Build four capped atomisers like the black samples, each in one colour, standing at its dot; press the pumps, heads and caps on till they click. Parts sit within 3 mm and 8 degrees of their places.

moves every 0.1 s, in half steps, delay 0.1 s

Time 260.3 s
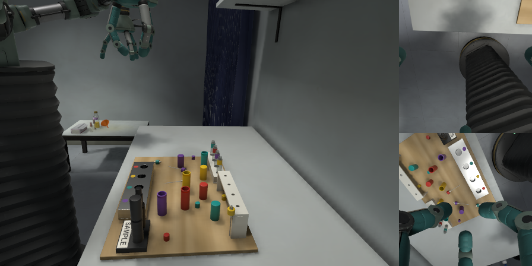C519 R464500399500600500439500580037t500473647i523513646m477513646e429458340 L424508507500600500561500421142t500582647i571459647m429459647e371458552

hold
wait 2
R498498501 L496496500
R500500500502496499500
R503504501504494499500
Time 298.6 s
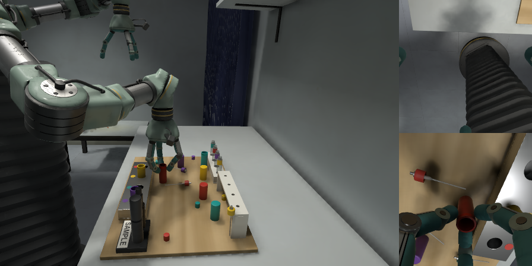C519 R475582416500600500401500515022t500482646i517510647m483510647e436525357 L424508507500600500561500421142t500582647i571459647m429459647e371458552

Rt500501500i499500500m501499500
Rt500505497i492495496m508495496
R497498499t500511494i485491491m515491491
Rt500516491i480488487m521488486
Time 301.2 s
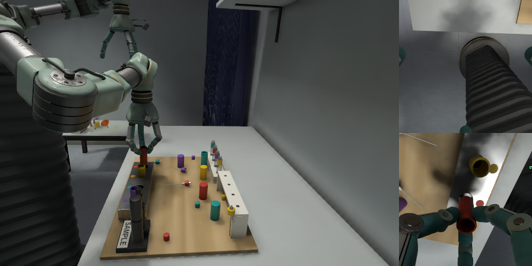C519 R459573426499600500401499515016t500485646i515509646m486508646e440521359 L424508507500600500561500421142t500582647i571459647m429459647e371458552

R496512501
R496512500
R496512500i482488489m519490488
R497510499
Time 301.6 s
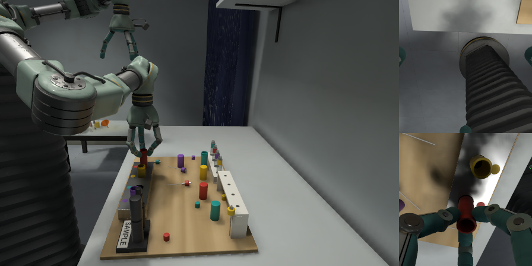C519 R459575426499600500401499515016t500485646i515509646m486508646e439523359 L424508507500600500561500421142t500582647i571459647m429459647e371458552

R498510501
R498512501
R498512501
R497512499
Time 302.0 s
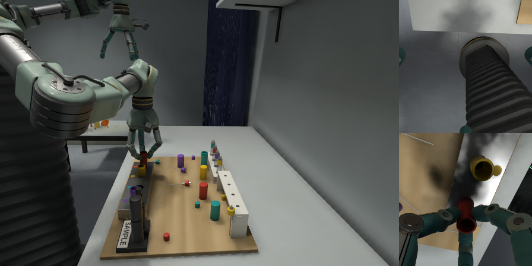C519 R459577426499600500401499514016t500485646i515508646m486508646e438524359 L424508507500600500561500421142t500582647i571459647m429459647e371458552

R496512500
R496512500
R496510501
R498508501
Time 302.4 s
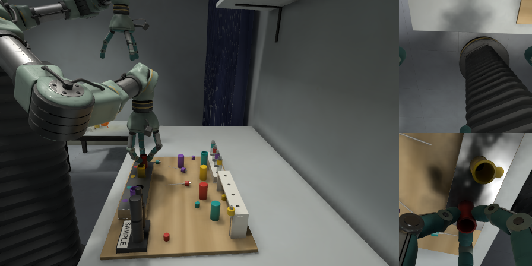C519 R459580426499600500401499515016t500485646i515508646m486508646e437525359 L424508507500600500561500421142t500582647i571459647m429459647e371458552

hold
hold
hold
Rt500511494i486491492m514492492
Rt500504499i495497498m505497498
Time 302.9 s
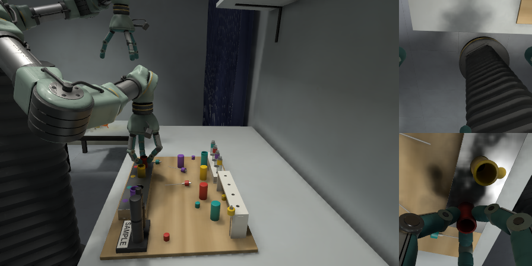C519 R459581426499600500401499515017t500484646i516509646m486508646e437526359 L424508507500600500561500421142t500582647i571459647m429459647e371458552

Rt500499500i501500500m499500500
R497496499t500498500i502501500m498501500
Rt500497500i502501500m498502500
Rt500496500i503502500m497502500
R496494501t500493500i505503500m494503500
R496488501i504502500
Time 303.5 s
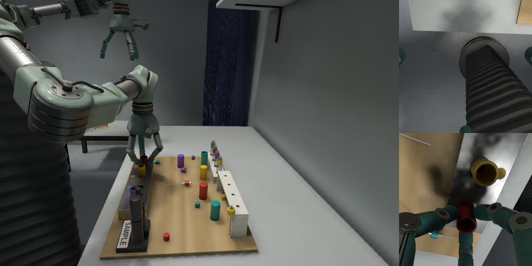C519 R459581426499600500401499515024t500481646i518510646m483510646e437526359 L424508507500600500561500421142t500582647i571459647m429459647e371458552

R496476501
R501462502e510488503
R515442507502502499500i500501501
R540428515
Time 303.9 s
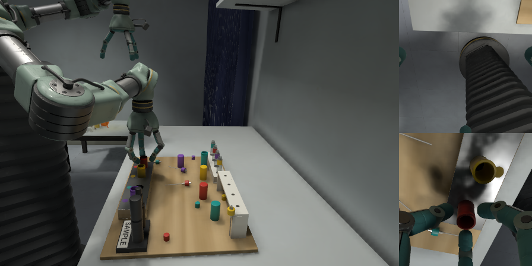C519 R459579426499600500401499515034t500475646i522512646m478512646e438525359 L424508507500600500561500421142t500582647i571459647m429459647e371458552

R571438524499504498500
R599462535499504498500
R616488541500506500500
R625504546500506500500e532532601
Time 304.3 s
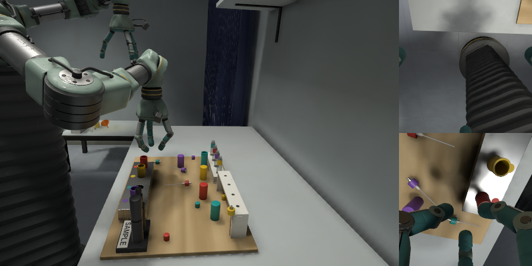C519 R468570428500600500401499516034t500475646i522513647m478513646e443521363 L424508507500600500561500421142t500582647i571459647m429459647e371458552

R627514546499506498500
R627518546499506498500
R623518543499506498500
R616516541499506498500
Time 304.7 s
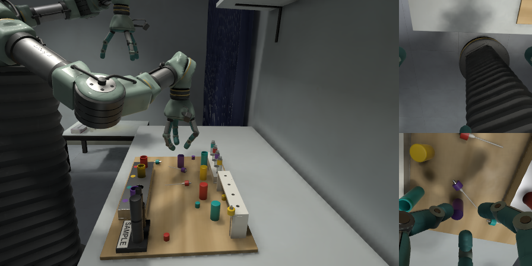C519 R488571435499600500402499519034t500475646i522513647m478513646e448525378 L424508507500600500561500421142t500582647i571459647m429459647e371458552

R594514533
R568510526
R539506513
R517500506
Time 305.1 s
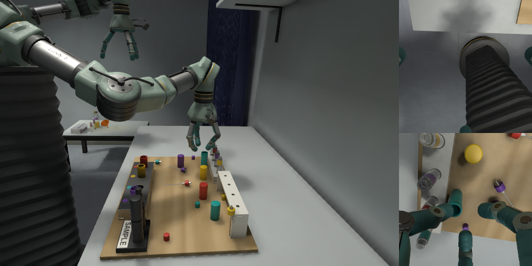C519 R504574441499600500402499522034t500475646i522513647m478513646e452526395 L424508507500600500561500421142t500582647i571459647m429459647e371458552

hold
hold
hold
hold
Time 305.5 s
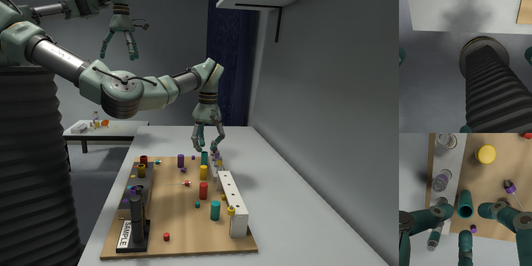C519 R507575441499600500402499522034t500475646i522513647m478513646e452525397 L424508507500600500561500421142t500582647i571459647m429459647e371458552

R496502501
R496510500499502498500
R496524500
R496534500
R496534500
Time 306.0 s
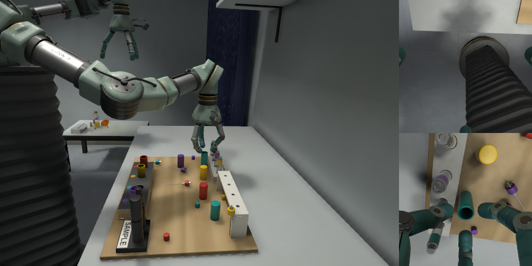C519 R507576442500600500403500522034t500475646i522513647m478513646e452526398 L424508507500600500561500421142t500582647i571459647m429459647e371458552

R496528500
hold
hold
hold
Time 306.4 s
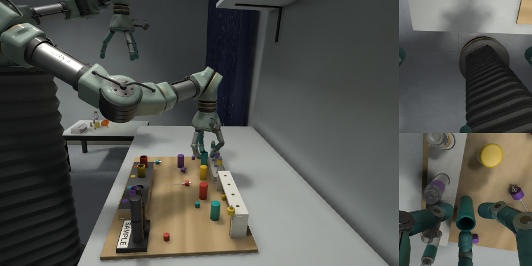C519 R507582441500600500403500523034t500475646i522513647m478513646e451528398 L424508507500600500561500421142t500582647i571459647m429459647e371458552

hold
Rt500503501i496497500m503499501
Rt500504501i495497500m503498501
Rt500504500i495497499m504498500
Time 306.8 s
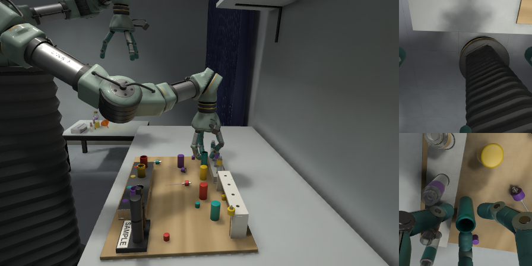C519 R507582441500600500403500523031t500476647i520512647m479512647e451528398 L424508507500600500561500421142t500582647i571459647m429459647e371458552

Rt500506500i495497500m505497500
Rt500505500i495497500m505497500
Rt500505500i495497500m505497500
Rt500501499i498499499m502499499
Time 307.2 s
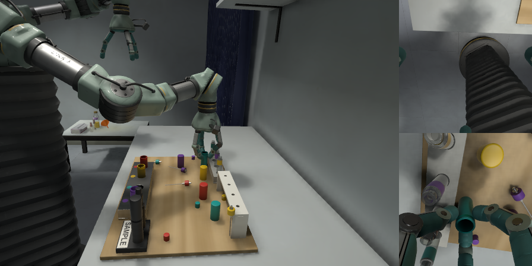C519 R507582441500600500403500523020t500482647i515509647m484510647e451528398 L424508507500600500561500421142t500582647i571459647m429459647e371458552

Rt500507497i491495495m509495495
Rt500513494i484490490m516491491
Rt500517491i479488486m520488487
R496494501t500516492i480488487
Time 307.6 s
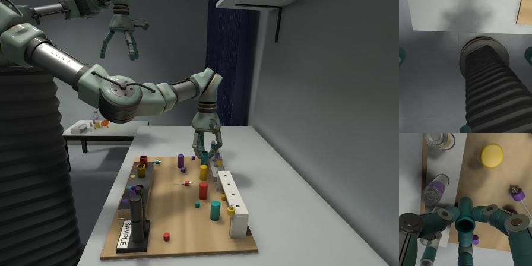C519 R507582441500600500403500523017t500484646i514508646m485509646e451528398 L424508507500600500561500421142t500582647i571459647m429459647e371458552

R494482500
R490468495497498499500t500515492i481488488
R474448476497496499500
R452438454500492500500
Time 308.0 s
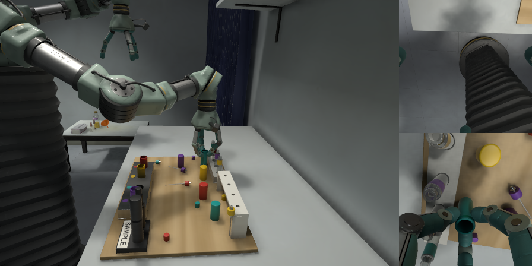C519 R507580441500600499403501522016t500484646i513508646m485508646e451528398 L424508507500600500561500421142t500582647i571459647m429459647e371458552

R428442429500488500500e485490394
R411456412500484500500
R401470403500482500500
R397480398501482502500
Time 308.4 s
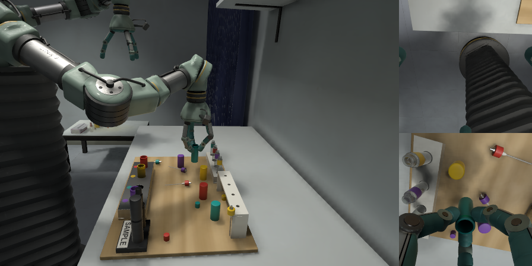C519 R497572431501600499401502516016t500484646i513508646m485508646e449526383 L424508507500600500561500421142t500582647i571459647m429459647e371458552

R397484398501482502500
R395486399499482503500e444462370
R396486396499482503500
R398488400499482503500
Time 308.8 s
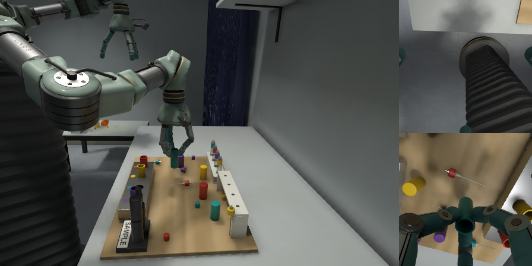C519 R481570416501600500400501507016t500484646i513508646m485508646e441521361 L424508507500600500561500421142t500582647i571459647m429459647e371458552

R413490411499486503500m520490488
R428494429500488500500
R440498444500490500500
R447502452500490500500e474418450
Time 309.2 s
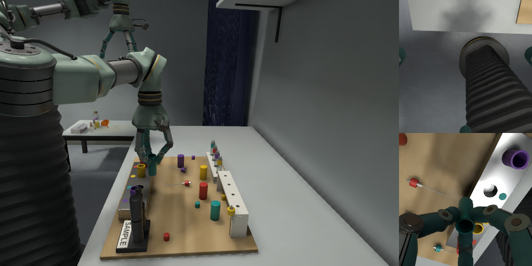C519 R468569402501600500400501500016t500484646i514508646m485509646e432510344 L424508507500600500561500421142t500582647i571459647m429459647e371458552

R457508461e479436463
R466512468499494503500
R477510479
hold
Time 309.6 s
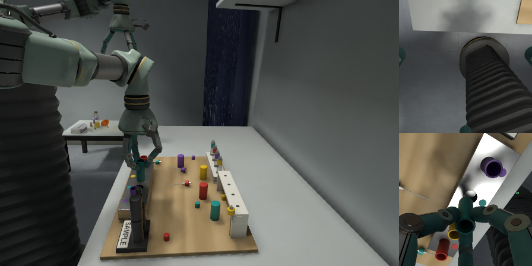C519 R463571397501600499400501496016t500484646i514508646m485509646e428500337 L424508507500600500561500421142t500582647i571459647m429459647e371458552

R492500495500498500500
hold
hold
hold
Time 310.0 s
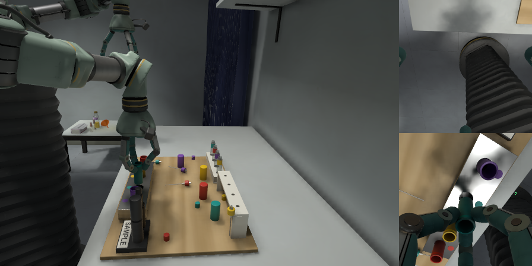C519 R462571396500600500400500495016t500484646i514508646m485509646e427500336 L424508507500600500561500421142t500582647i571459647m429459647e371458552

hold
hold
R494496496
hold
R494496496
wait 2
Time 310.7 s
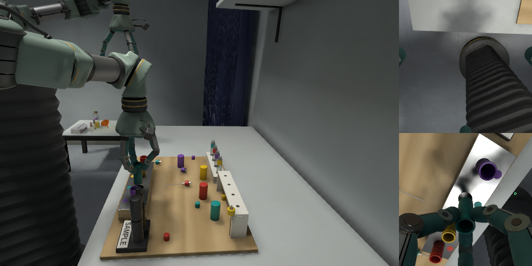C519 R461571396500600499400500495016t500484646i514508646m485509646e427500335 L424508507500600500561500421142t500582647i571459647m429459647e371458552

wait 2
R497500497
R497502497501500497500
R497506497
R497506499
